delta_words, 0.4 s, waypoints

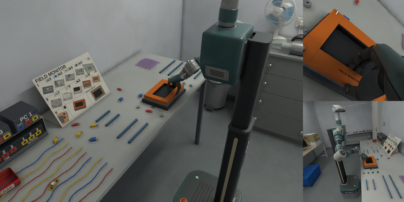R 126 859 1347, 0 100 0, -85 0 52, 26, tips 15 27 124, 23 68 125, 6 68 125, -10 41 59, -21 40 54. Base. Camera 1715, -1 57 82, 100 2 0

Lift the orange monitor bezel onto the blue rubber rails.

R up 22 tipaway 0 close 15t502527490i498485496m500486495r500501499l500501498 B500500500
